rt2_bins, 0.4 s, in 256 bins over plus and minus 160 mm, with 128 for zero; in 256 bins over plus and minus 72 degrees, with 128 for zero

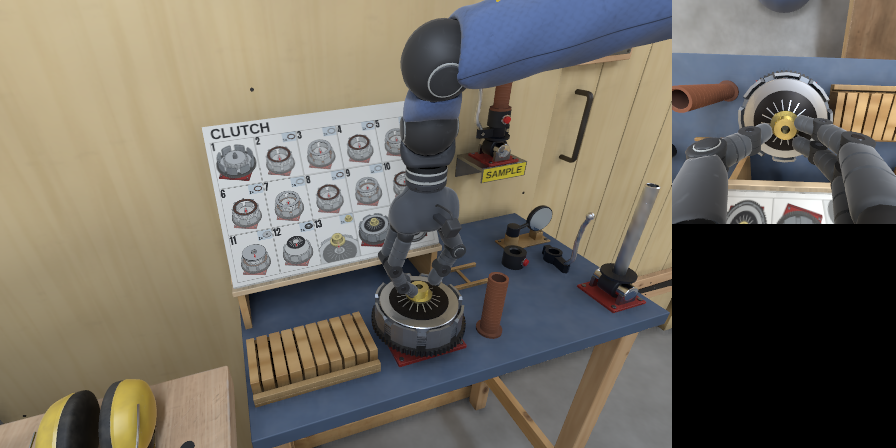R 855 -88 126, 0 -1 -100, 18 98 -1, 27, tips 0 -27 176, 15 23 177, -15 22 177. Base. Camera 438 233 535, 80 -33 -50, -41 -91 -6

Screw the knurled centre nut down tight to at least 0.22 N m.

0 104 133 178 125 112 128 149 128 118 128 128 141 128 128 140 128 128 128 128
